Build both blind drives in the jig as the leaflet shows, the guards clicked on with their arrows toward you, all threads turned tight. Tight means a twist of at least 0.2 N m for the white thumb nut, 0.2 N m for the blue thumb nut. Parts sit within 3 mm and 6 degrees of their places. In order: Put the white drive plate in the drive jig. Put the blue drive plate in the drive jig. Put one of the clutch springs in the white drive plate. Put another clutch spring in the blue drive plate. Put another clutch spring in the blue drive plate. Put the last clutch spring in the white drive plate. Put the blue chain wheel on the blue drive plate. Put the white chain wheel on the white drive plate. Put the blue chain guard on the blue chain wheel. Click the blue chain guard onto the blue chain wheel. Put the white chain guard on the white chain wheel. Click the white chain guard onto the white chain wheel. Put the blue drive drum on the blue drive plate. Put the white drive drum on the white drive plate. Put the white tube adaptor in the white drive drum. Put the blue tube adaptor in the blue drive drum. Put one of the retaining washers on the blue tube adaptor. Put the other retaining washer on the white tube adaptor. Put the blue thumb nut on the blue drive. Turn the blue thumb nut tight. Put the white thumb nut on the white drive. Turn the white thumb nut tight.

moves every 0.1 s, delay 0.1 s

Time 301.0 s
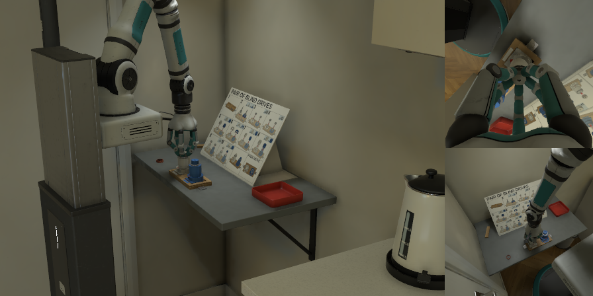C518 R462672777500600500600500493021t500481647i519494646m511515647r489515646l483494646e443514745

R500500498500553500500
R500499499500552500500
R500499499500553500500
R500499499500553500500
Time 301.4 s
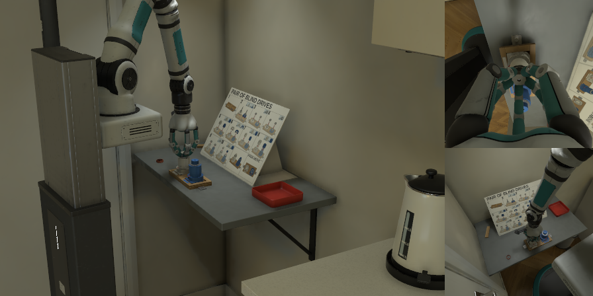C518 R462672777500600500566500425021t500481647i519494646m511515647r489515646l483494646e443515745

R500500499500553500500
R500500499500553500500
R500499499500553500500
R500499499500550500500
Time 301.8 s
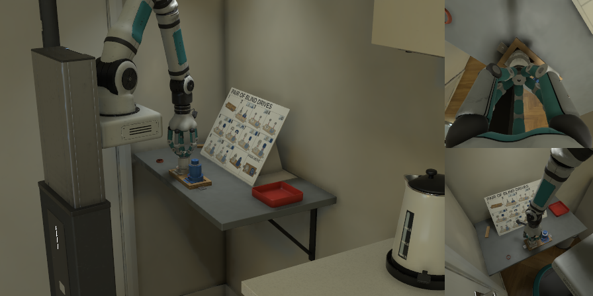C518 R462672777499600500494500400021t500481647i519494646m511515647r489515646l483494646e443515745

R500500498500533500500
R500500498500513500500
hold
hold
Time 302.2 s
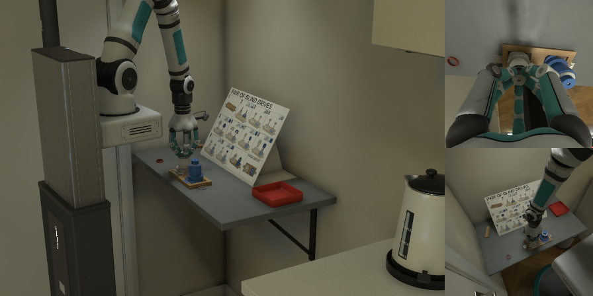C518 R462672777499600500466500406023t500480647i519494647m511516648r488515647l482494647e443515745

Rt500505498i493502497m495494497r504495497l506502497
Rt500501500i499500500m500499500r500499500l501500500
Rt500499500i501500500m500501500r500501500l499500500
Rm501501500
Rt500499499i501500499r500501499l499500499
Ri501500500m501501500
Rt500495500i505498500m503503500r497504500l496498500
Rt500495500m503504499r497505500l495498500
Rt500496500i503499500r498503500
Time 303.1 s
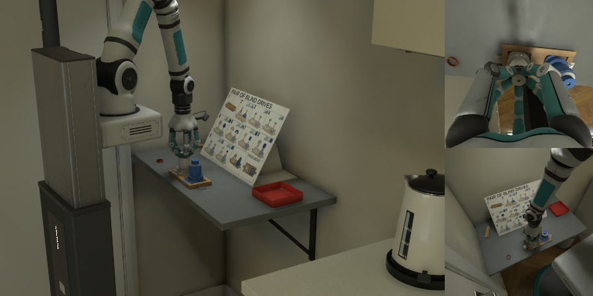C518 R462672777499600500466500406029t500477647i522493647m513518647r487518646l479493646e443515745

Rt500499500l498500500
R499499499500491500500m500501500
R499499499500470500500
R500499499501454500500
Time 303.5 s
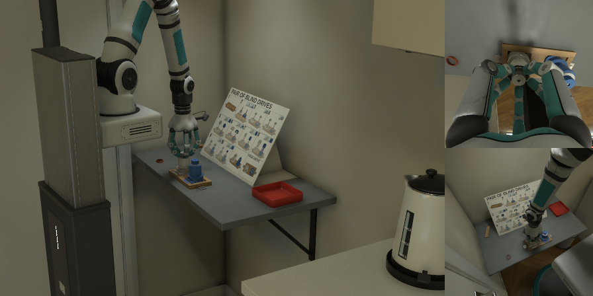C518 R462672777499600500476500403034t500475647i524492647m515521647r485520646l476492646e443515745

R500499499501448500500
R500499498500447500500
R500499499500447500500
R500499499500447500500
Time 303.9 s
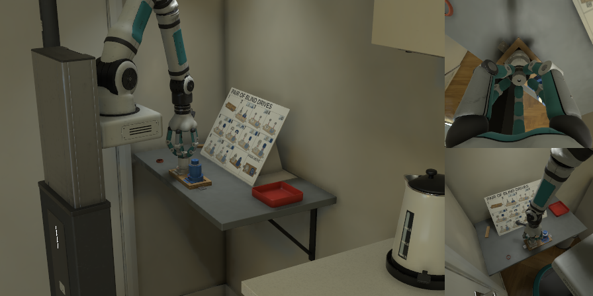C518 R462672777500600500558500419034t500475647i524492647m515521647r485520646l476493646e443515745

R500499499500447500500
R500499499501447500500
R500499499501447500500
R499499498500447500500
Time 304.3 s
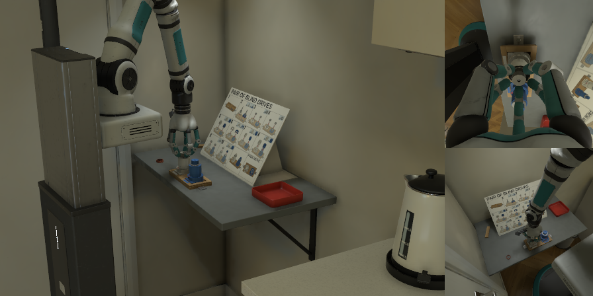C518 R462672777500600500596500474034t500475647i524492647m515521647r485520646l476493646e443515745

R499499498500447500500
R500499499500447500500
R500499499500447500500
R500499499500447500500
